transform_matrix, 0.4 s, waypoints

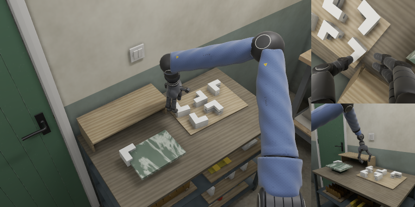R 497 -906 133, -7 -18 -98, 25 95 -19, 56, tips 0 -40 176, 15 38 178, -15 38 178. Base. Camera 340 259 1305, 16 -69 -71, -98 -19 -4
matrix: -0.965 0.254 -0.066 0.497 0.262 0.948 -0.182 -0.906 0.017 -0.193 -0.981 0.133; gripper: 0.056; thumb: 0.000 -0.040 0.176; index: 0.015 0.038 0.178; middle: -0.015 0.038 0.178
base: 0.000 0.000 0.000

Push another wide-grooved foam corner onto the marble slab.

matrix: -0.978 0.200 -0.053 0.481 0.207 0.959 -0.192 -0.935 0.013 -0.199 -0.980 0.107; thumb: 0.000 -0.039 0.176; middle: -0.015 0.039 0.178
